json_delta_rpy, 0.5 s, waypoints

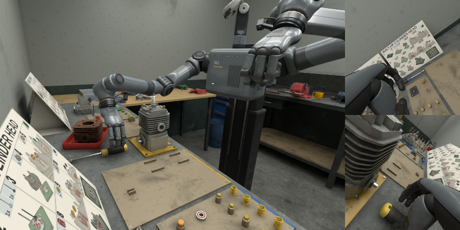R 690 -89 47, 0 -1 -100, 15 99 -1, 47, tips 17 15 123, 26 79 125, 6 79 125, -15 79 121. L 539 375 318, 0 0 -100, -100 0 0, 6, tips 17 -30 108, 25 -62 109, 6 -44 75, -13 -40 66. Base. Camera 977 584 379, -62 -73 -29, -77 64 4

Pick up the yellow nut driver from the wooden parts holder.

{"right": {"position": {"x": 0.7, "y": -1.8, "z": -40.1}, "rotation": {"roll": 0.0, "pitch": 0.0, "yaw": -0.2}, "thumb": {"thumb_x": 0.3, "thumb_y": 0.4, "thumb_z": -0.2}, "index": {"index_x": 0.1, "index_y": 0.1, "index_z": 0.0}, "middle": {"middle_x": 0.0, "middle_y": -0.1, "middle_z": 0.0}, "ring": {"ring_x": -0.4, "ring_y": 0.0, "ring_z": 0.0}}, "left": {"position": {"x": 0.0, "y": -0.1, "z": 0.1}, "thumb": {"thumb_x": 0.1, "thumb_y": -0.1, "thumb_z": 0.1}, "index": {"index_x": -0.4, "index_y": 0.8, "index_z": -0.1}, "middle": {"middle_x": 0.0, "middle_y": 0.6, "middle_z": -0.1}, "ring": {"ring_x": -0.2, "ring_y": -0.1, "ring_z": -0.6}}, "base": {"forward": 0.1, "left": 0.1, "turn_left": 0.0}}
